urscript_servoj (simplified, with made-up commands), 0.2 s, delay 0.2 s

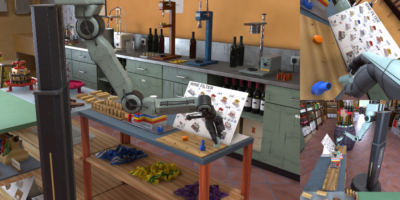R joints 7 23 74 37 -75 -87, 700 46 47, 29 -5 -96, 31 95 4, 42, tips 20 25 149, 31 87 150, 9 87 150, -13 49 80. Torso joints 699. Base. Camera 353 -1784 763, 0 96 -27, 100 0 -1
servoj([0.1206, 0.3999, 1.2839, 0.6397, -1.3009, -1.5199])
rq_move(161)
set_thumb([0.020, 0.025, 0.149])
set_index([0.031, 0.087, 0.150])
set_middle([0.009, 0.087, 0.150])
set_ring([-0.013, 0.049, 0.080])
set_torso([0.699])
set_base([0.000, 0.000, 0.0000])

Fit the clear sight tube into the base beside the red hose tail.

rq_move(189)
set_thumb([0.020, 0.032, 0.149])
set_index([0.031, 0.081, 0.150])
set_middle([0.009, 0.079, 0.150])
set_base([0.000, 0.000, 0.0002])
